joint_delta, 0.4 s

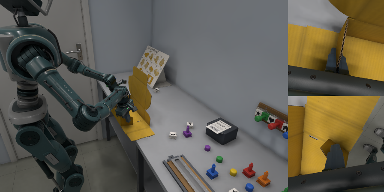R joints 34 42 -57 101 46 -73 -75, 448 -180 812, 22 14 -96, -80 -54 -26, 0. L joints 41 21 -70 82 25 -71 -120, 514 83 778, 41 0 -91, 0 -100 0, 2. Torso joints 457. Base. Camera 108 -1113 1456, 38 81 -44, 90 -43 0

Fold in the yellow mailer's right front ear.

R548414413494386439464500 L498493495473504516488498 T499 B500500500
